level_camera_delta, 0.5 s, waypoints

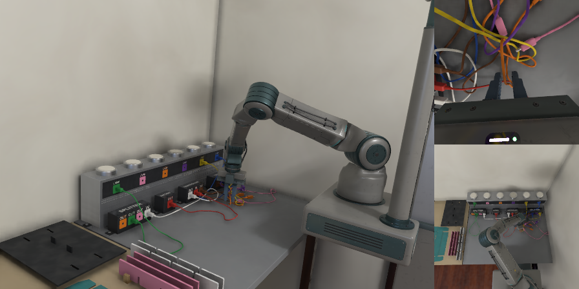R 93 539 1405, -2 100 0, 96 2 -27, 19. Camera 573, 2 22 98, 100 -8 0

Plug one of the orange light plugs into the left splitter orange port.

R501497499500500500481
